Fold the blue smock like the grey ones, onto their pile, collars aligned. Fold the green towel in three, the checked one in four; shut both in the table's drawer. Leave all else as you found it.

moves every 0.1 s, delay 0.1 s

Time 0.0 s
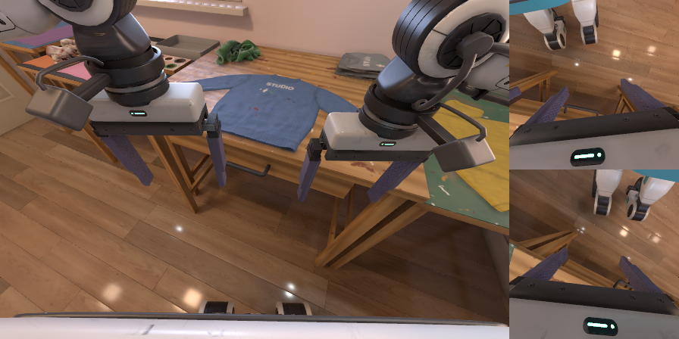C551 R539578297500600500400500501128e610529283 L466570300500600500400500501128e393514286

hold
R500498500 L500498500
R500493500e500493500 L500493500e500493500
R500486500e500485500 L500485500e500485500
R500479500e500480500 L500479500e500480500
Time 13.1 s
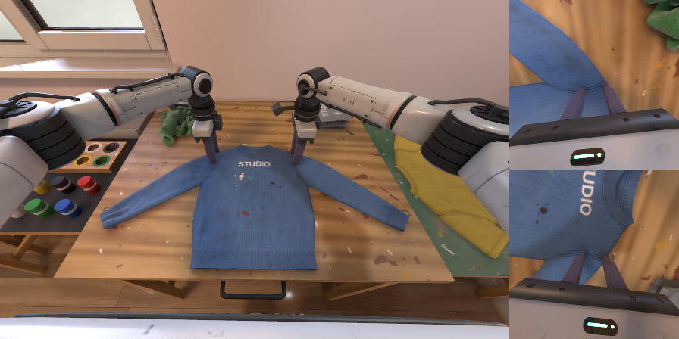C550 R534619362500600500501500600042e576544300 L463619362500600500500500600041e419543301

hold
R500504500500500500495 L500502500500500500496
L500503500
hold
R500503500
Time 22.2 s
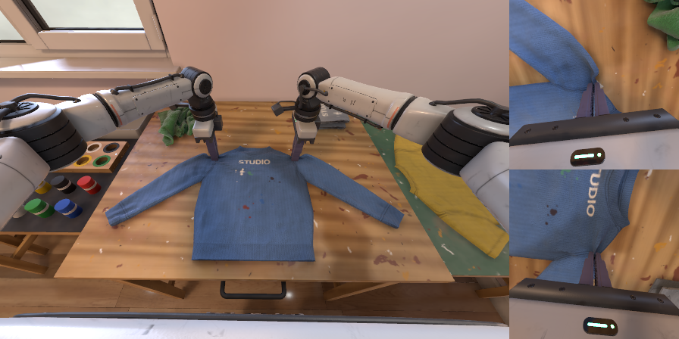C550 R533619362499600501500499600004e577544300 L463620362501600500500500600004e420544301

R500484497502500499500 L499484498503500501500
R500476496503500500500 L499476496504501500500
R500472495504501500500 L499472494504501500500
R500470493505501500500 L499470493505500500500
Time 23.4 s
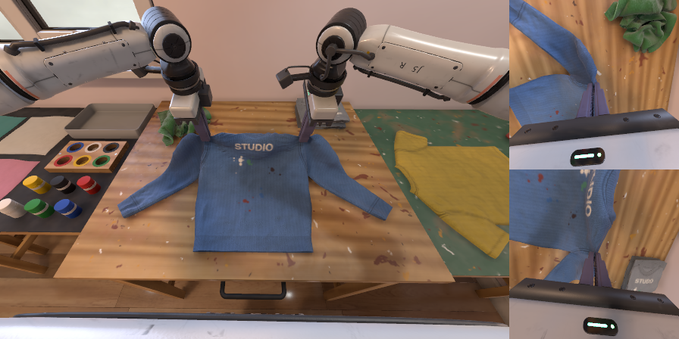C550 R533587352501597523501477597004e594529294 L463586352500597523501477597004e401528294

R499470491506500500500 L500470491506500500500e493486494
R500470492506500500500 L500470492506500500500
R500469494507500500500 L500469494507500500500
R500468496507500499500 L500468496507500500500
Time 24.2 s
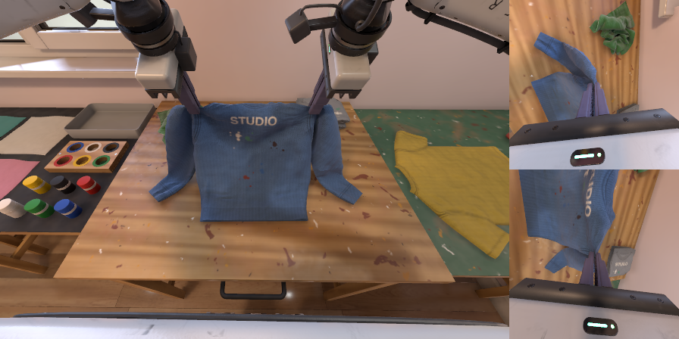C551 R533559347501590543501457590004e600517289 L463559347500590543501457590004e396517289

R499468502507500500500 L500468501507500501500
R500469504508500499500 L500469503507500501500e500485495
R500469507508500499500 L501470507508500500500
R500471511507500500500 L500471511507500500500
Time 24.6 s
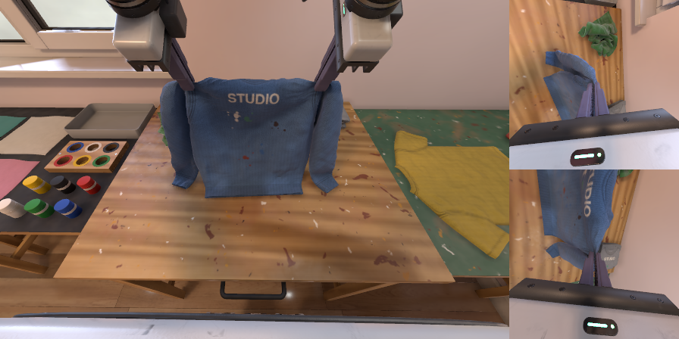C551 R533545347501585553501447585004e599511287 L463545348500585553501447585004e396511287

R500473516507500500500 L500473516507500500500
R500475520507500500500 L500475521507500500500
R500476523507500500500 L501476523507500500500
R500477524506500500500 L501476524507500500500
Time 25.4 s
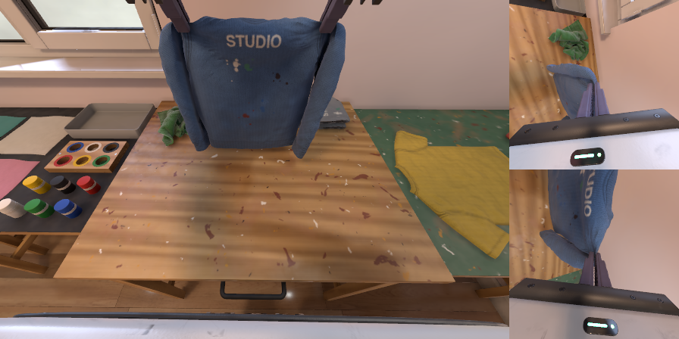C551 R533523364501573568501432573004e594505288 L463523364500573568501432573004e402505288

R500494506 L500495506
L500498502
R500500500501500500500
hold
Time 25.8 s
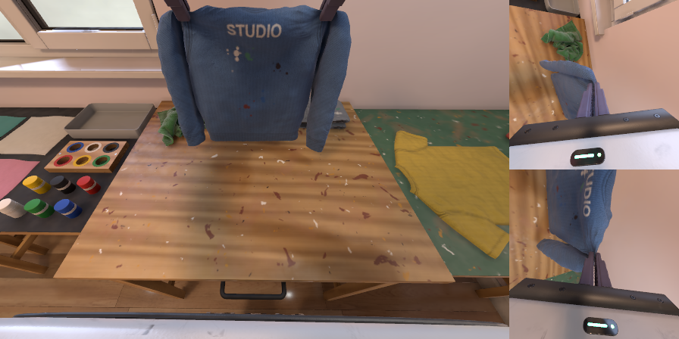C551 R533520367501571570501430571004e593504288 L463521367500571570501430571004e403504289

hold
hold
hold
hold
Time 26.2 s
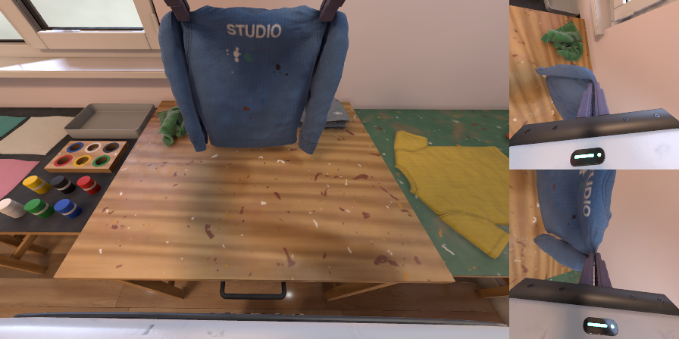C551 R533520367501571570501430571004e593504288 L463520367500571571501429571004e403504288

hold
hold
hold
hold
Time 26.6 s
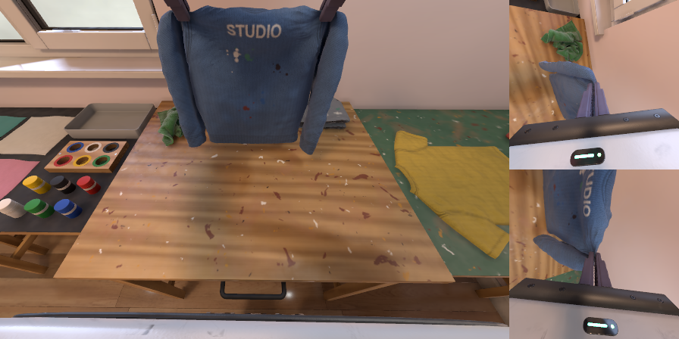C551 R533520367501571570501430571004e593504288 L463521367500571571501429571004e402504288

hold
hold
hold
hold
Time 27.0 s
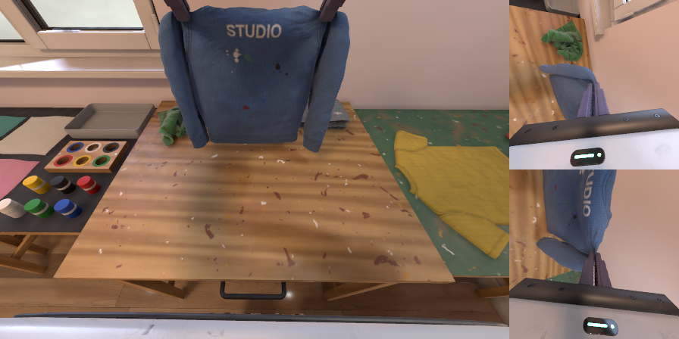C551 R533521367501571570501430571004e593504288 L463521367500571570501430571004e402504288

hold
hold
hold
hold
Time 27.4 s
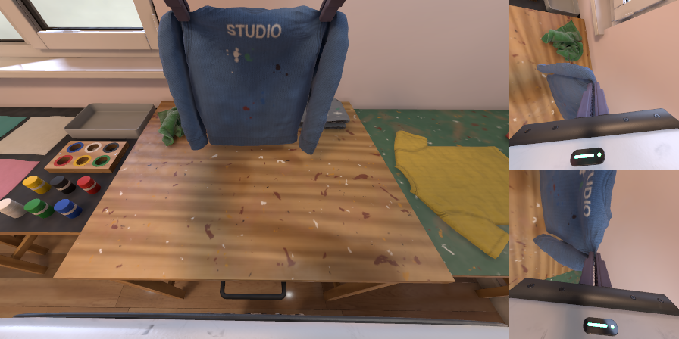C551 R533520367501571570501430571004e593504288 L463521367500571570501430571004e402504288

hold
hold
hold
hold
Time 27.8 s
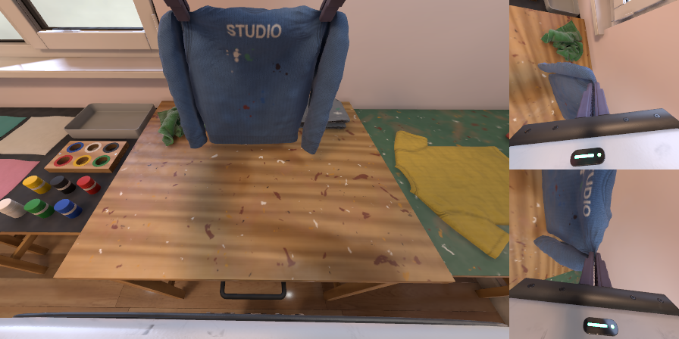C551 R533520367501571570501430571004e593504288 L463521367500571571501430571004e402504288

hold
hold
hold
hold
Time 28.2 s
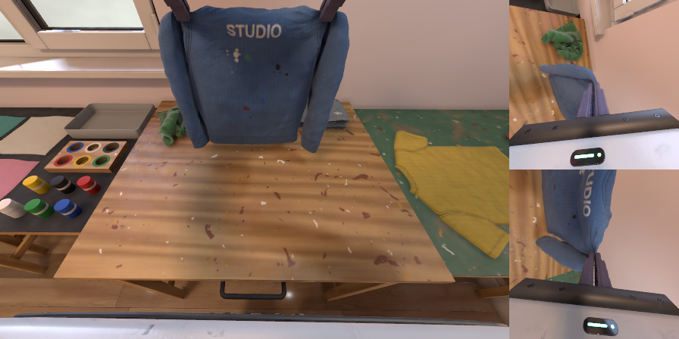C551 R533520367501571570501430571004e593504288 L463521367500571571501430571004e402504288

hold
hold
hold
hold
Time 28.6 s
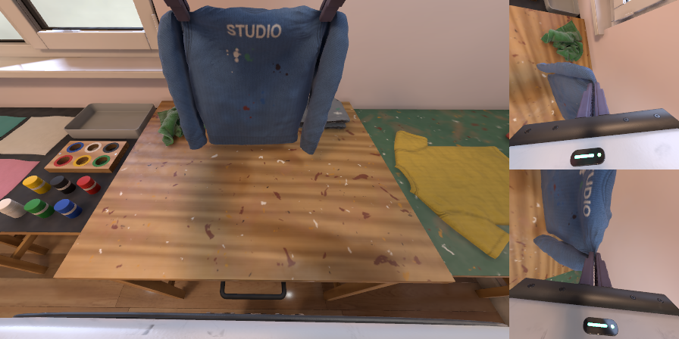C551 R533520367501571570501430571004e593504288 L463521367500571570501430571004e402504288

hold
hold
hold
hold
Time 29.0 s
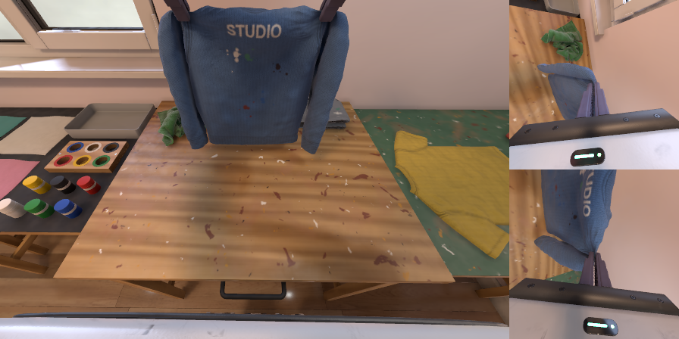C551 R533520367501571570501430571004e593504288 L463521367500571571501430571004e402504288

hold
hold
hold
hold
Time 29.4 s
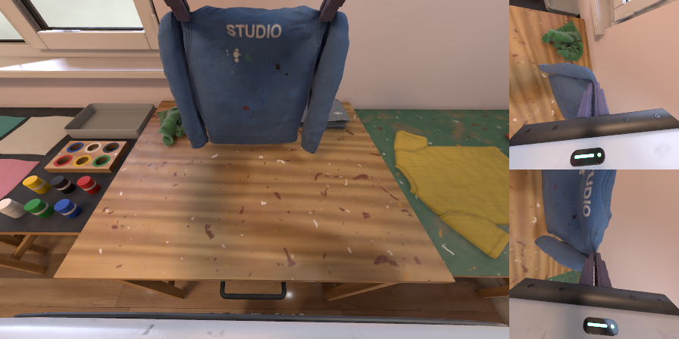C551 R533520367501571570501430571004e593504288 L463521367500571570501430571004e402504288

hold
hold
R500499503 L500499504
R500499508 L500499508
R500499513 L500499513
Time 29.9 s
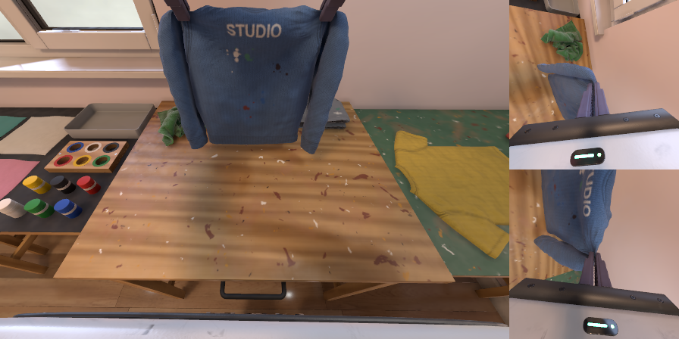C550 R533520367501571570501430571004e593504288 L463520368500571571501429571004e403504289

R501499517 L500499517e506498502
R501499521501499500500 L500499521
R501500524 L500499524
R501502526 L500502526
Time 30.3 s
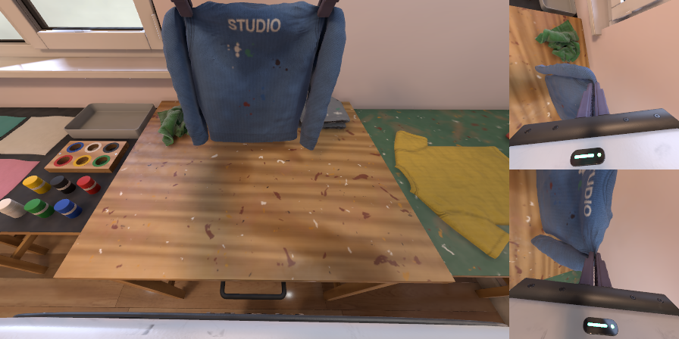C550 R533520374501571570500430571004e590504290 L463520375500571570501430571004e406504290

R501504527 L499504527501500499500
R500507526 L500507526
R500511523 L500511523
R501515515500500500500 L500515515
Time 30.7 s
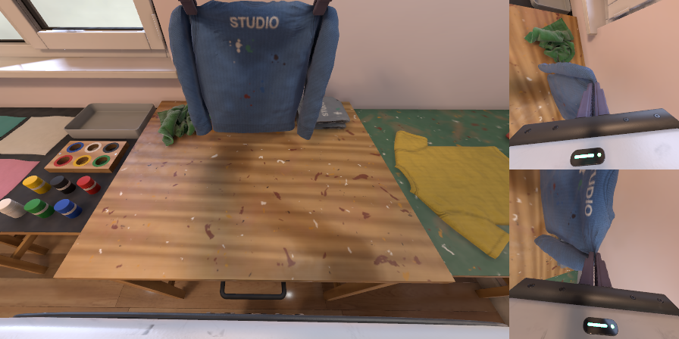C551 R533522386500571570500430571004e584506293 L463522386501571570500430571004e412506293

R500518507499500500500 L501519507499500500500
R500522498499500500500 L500521498
R500525491498500500500 L500524492498500500500e490508499
R500525488498500500500 L499525488498500500500e488507498
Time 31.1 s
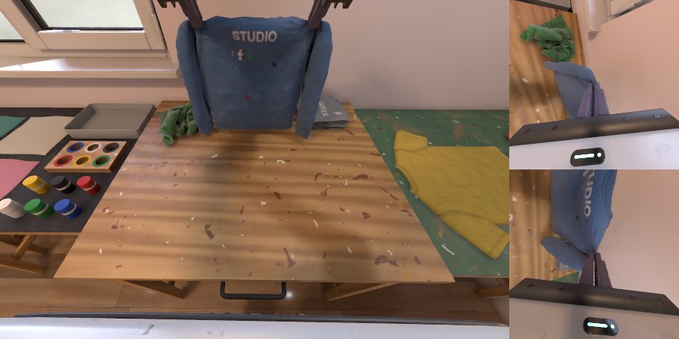C551 R534530390500572569500431572004e584510294 L463530390501572570500430572004e412510295

R500525486498500500500 L499526486498500500500
R500524484497500500500 L500525484497500500500
R501523482496500500500 L500523482496500501500
R500521480496500500500 L499521480496500501500
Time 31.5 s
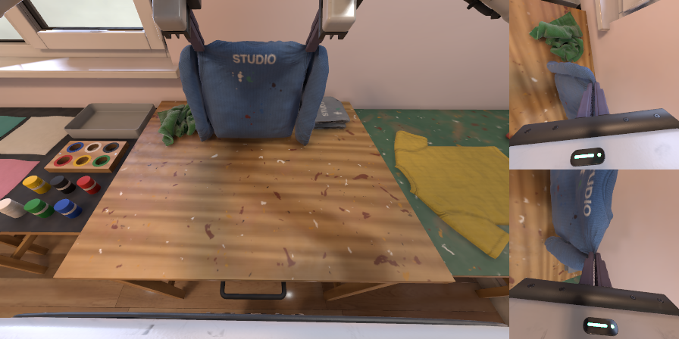C551 R534541384500574567500433574004e589514294 L463541384501574567500433574004e407514294

R500521478496500500500 L500520478496500500500
R500520478496500500500 L499520478496500500500
R500520478496500500500 L500521478496500500500
R500520478496500500500e509503496 L499521478496500500500
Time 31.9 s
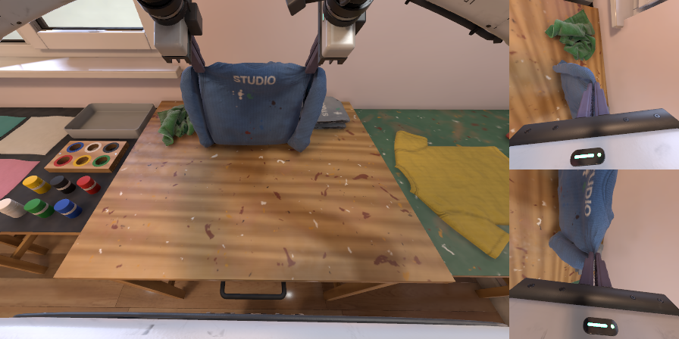C550 R533550375500578563500437578004e594518292 L463550375500578563501437578004e402517293

R500520478496500500500 L500520478496500500500
R500520478496500500500 L500520478495500500500
R500521478495500500500 L500520478495500500500e493502496
R501520478495500500500 L499520478495500500500e493503496
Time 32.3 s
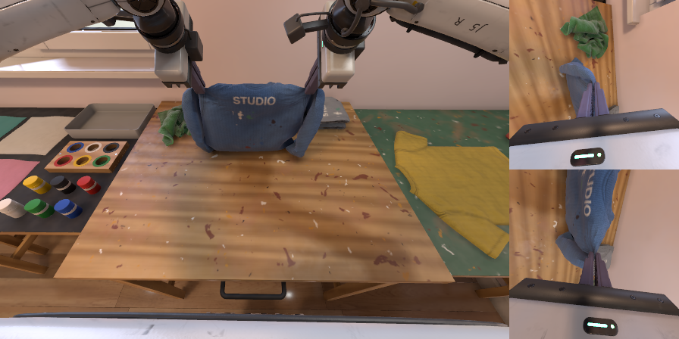C550 R533559365500581559500441581004e598520290 L463559365501581558501442581004e398520291

R500520477494500500500 L499519478495500500500
R500520477494500499500 L499520478494500500500
R500520478495500499500 L500521478494500500500
R500520478495500500500 L500520477495500500500
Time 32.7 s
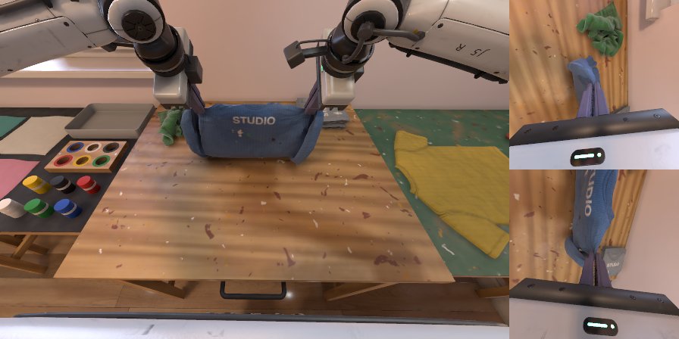C550 R534568355500585552500448585004e601523289 L463568356501585552500448585004e395522290

R500520478494500500500 L500520477495500501500
R500520478494501500500 L500520478495500501500
R500521477495501500500 L500520478494500500500
R500520477495500500500 L499520477494500500500
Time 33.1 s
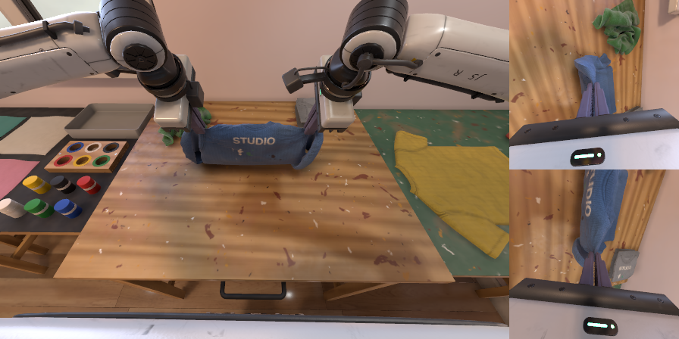C550 R534577345501589545500455589004e603526288 L463577346500589546501454589004e393526289

R500520478494500500500 L499520477494500500500
R500520478494500500500 L500521478494500500500
R500520478494500500500 L500521478494500500500e497504498
R500521477493500500500 L500520477494500500500
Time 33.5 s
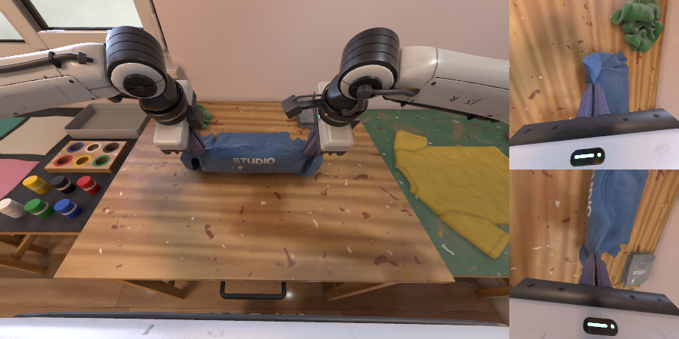C551 R534586336501592538500462592004e605529287 L463586336501592538501462592004e391529288

R500521477493500500500 L499520478494500500500
R500520478494500500500 L499521478493500500500
R500520478494500500500 L500520478494500500500
R500520477494500500500 L500520477494500501500
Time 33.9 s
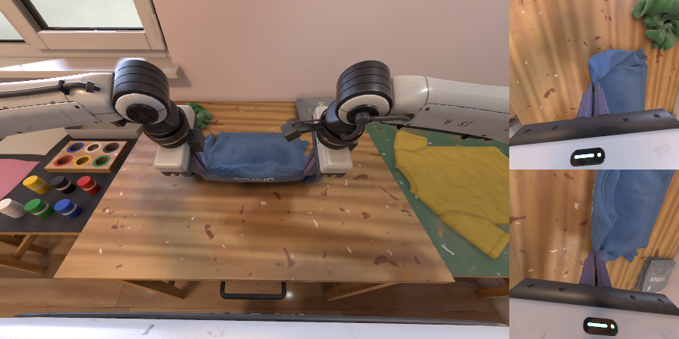C551 R534595326501596529500471596004e606533287 L463595326501596530501470596004e390532287

R500520477494500500500e503506498 L499520478494500501500
R500520478493500500500 L500520477493500500500
R500520477492500500500 L500520477492500500500
R500520476492500500500 L500520476492500500500
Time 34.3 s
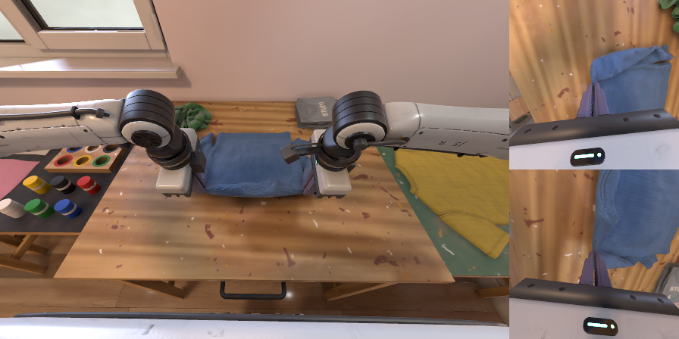C550 R533604316500598521500479598004e607537286 L463604316500598521501479598004e389536286

R500519476492500500500 L500519476492500500500
R500518477493500500500 L499518477492500500500
R500517478493500500500 L499517478493500500500
R500513480493500500500 L500513480494500500500
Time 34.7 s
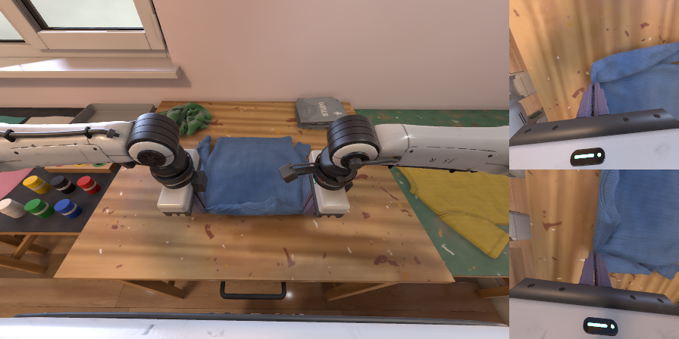C550 R534612305500600509500491600004e607541285 L463612306500600509501491600004e389541286

R500509482494500500500 L500510483495500500500
R500507487496500500500 L499507487496500500500e501500500
R500505491 L499505490497500500500
R500502495499500500500 L500502495
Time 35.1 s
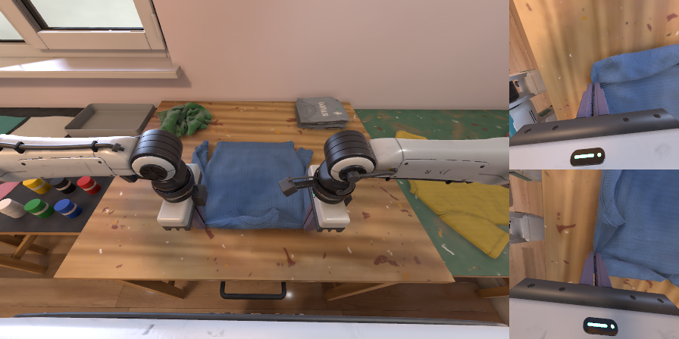C550 R533617298500600501500499600004e607544285 L463617299500600502501498600004e389543285

hold
hold
hold
R501501499500500500504 L500501499499500501503
R500501498500500500512 L500501497499500501511
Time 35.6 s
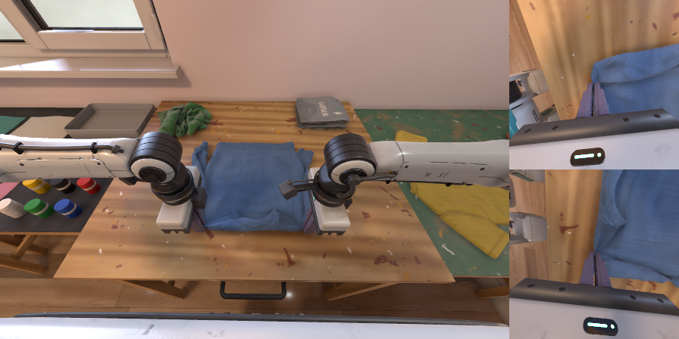C550 R533617297500600500500500600004e607544285 L463617297500600501501499600004e388542285

R500501496 L499501496
R500500495499500500523 L499501495500500500522
R499500496 L499501495
R499499496500500500507 L500499495500500500509
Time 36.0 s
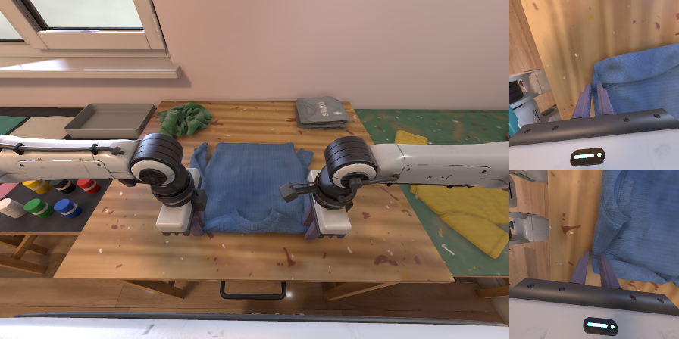C550 R534618295500600500500500600027e608545284 L462618296500600500501500600025e389543285

R499493494 L500493494
R500485494500500500503 L500486494
R502480497 L498480496
R504477500 L497477500500500500504
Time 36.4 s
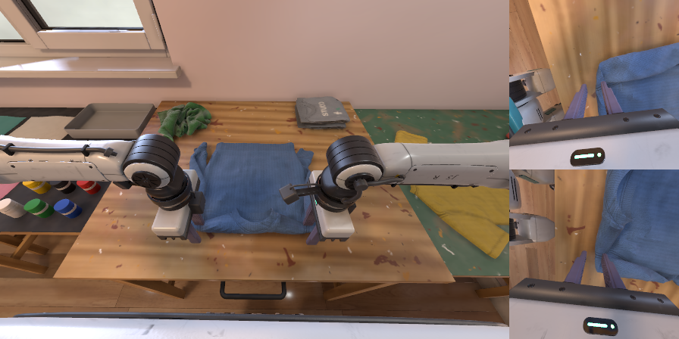C551 R533614293500600500500500600037e608543284 L462615293500600500501500600034e388541285

R505476503e504485498 L495476503
R507476505e505483497 L494476506
R507477507 L493476507
R506478507500501500503 L494478506
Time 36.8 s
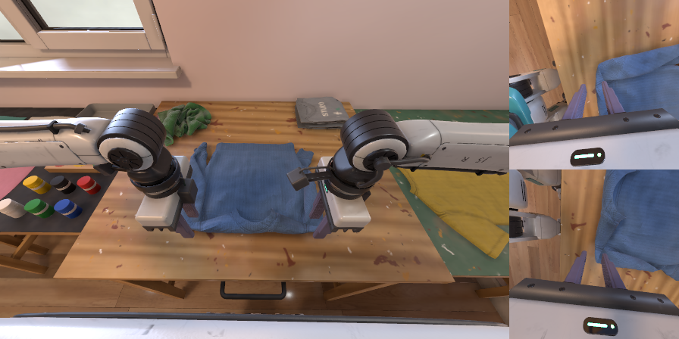C550 R536604294500600500500500600037e610537283 L460604294500600500501500600038e386536284

R505482505 L495482506
R504487503 L496487504
R502493502 L498493502
hold
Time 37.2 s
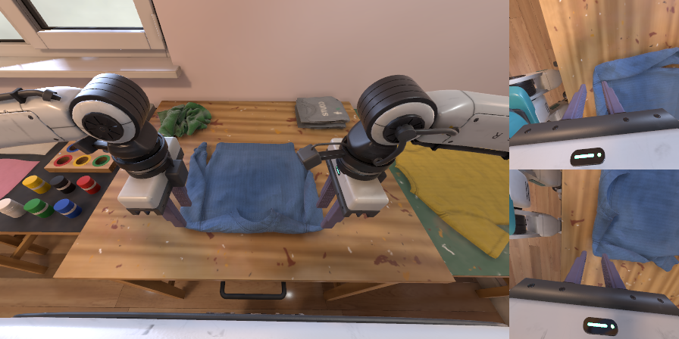C550 R538596296500600500501500600037e612533282 L458596297500600500501500600038e384533282

hold
hold
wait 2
R498501501500502500503 L499500503500502500500
R495501503500505500506 L497500507500505500500
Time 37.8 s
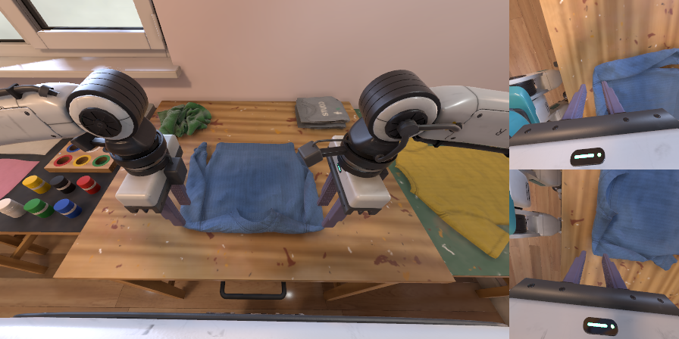C550 R538595296500600500501500600040e612533282 L458595297500600500501500600038e384532282

R492501505500509500500 L496500512500507500500
R490501506500512500512 L495499515500509500500
R487502508500515500500 L494498519500512500500
R485502510500516500505 L493498522500514500500
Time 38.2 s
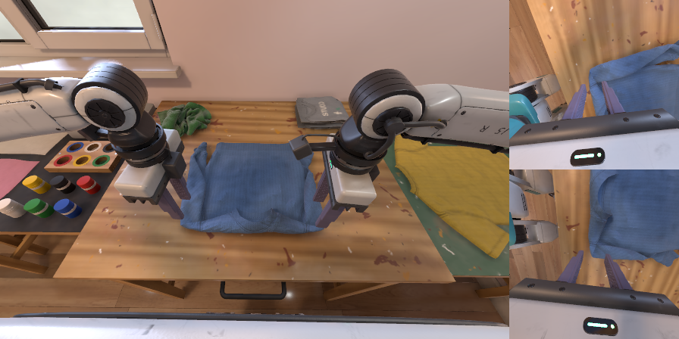C551 R535596298500600500514500599052e609533284 L456595301500600500511500599038e384533282

R484501510500517500500 L493499523500515500500
R484501510500518500506 L493499523500515500500e501497501
R484502510500518500500 L492498523500515500500
R484502510501518500506 L492498523501515500500
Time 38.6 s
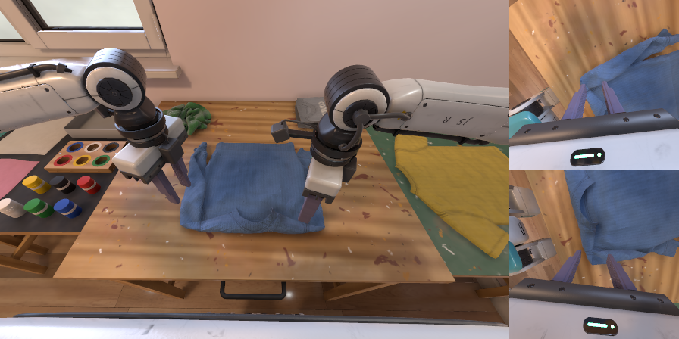C551 R527597303500600499542501591063e600533291 L453595313500600499535501594038e385532282

R485502510501518500500 L493499522501515500500
R485502510500518500506 L493498523501514500500
R484502509500518500500 L492498523500514500500
R484501509501517500505 L492498523500515500500
